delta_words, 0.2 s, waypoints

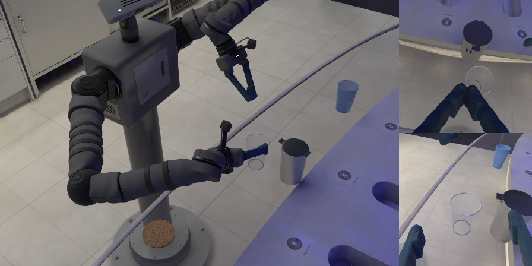R 102 888 936, 44 49 75, 90 -26 -36, 124. L 139 820 1110, 44 81 -38, -65 -1 -76, 0. Camera 1063, -2 66 75, 100 4 0

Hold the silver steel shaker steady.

R right 33 down 28 near 11 tipaway 8 cw 8 L right 12 down 20 near 17 tipnear 3 cw 1 tipright 4
